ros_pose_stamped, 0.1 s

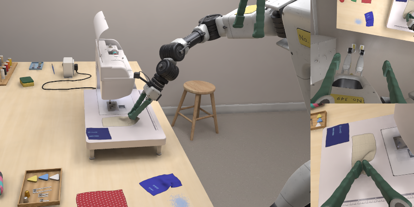R 633 -436 872, 58 0 -82, 0 -100 0, 1. L 349 -64 1328, 0 0 -100, 0 -100 0, 124. Camera 842 890 1517, -21 -89 -40, -98 20 6
right_pose: {position: {x: 0.6333, y: -0.4357, z: 0.8725}, orientation: {x: -0.953, y: 0.001, z: -0.302, w: 0.001}}
right_gripper: {position: 0.0012}
left_pose: {position: {x: 0.3490, y: -0.0636, z: 1.3277}, orientation: {x: 1.000, y: 0.000, z: 0.000, w: 0.000}}
left_gripper: {position: 0.1240}

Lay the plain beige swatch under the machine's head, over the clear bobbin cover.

right_pose: {position: {x: 0.6197, y: -0.4357, z: 0.8590}, orientation: {x: -0.953, y: 0.000, z: -0.302, w: 0.001}}
right_gripper: {position: 0.0000}
